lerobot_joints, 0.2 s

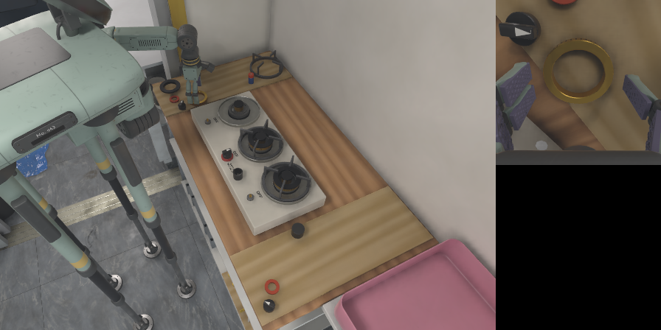R joints -90 98 85 132 81 89 10, 551 145 844, 0 0 -100, 78 63 0, 98. Torso joints 621. Base. Camera -59 -781 1763, 43 44 -79, 71 -70 -1
{"j1.pos": -90.4, "j2.pos": 97.6, "j3.pos": 84.5, "j4.pos": 131.5, "j5.pos": 80.7, "j6.pos": 89.1, "j7.pos": 9.7, "grip.pos": 81, "t1.pos": 620.7, "forward.pos": 0.0, "left.pos": 0.0, "turn_left.pos": 0.0}

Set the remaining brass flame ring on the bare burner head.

{"j1.pos": -90.1, "j2.pos": 96.7, "j3.pos": 86.9, "j4.pos": 131.9, "j5.pos": 83.0, "j6.pos": 87.9, "j7.pos": 9.3, "grip.pos": 81, "t1.pos": 620.7, "forward.pos": 0.1, "left.pos": 0.0, "turn_left.pos": 0.0}
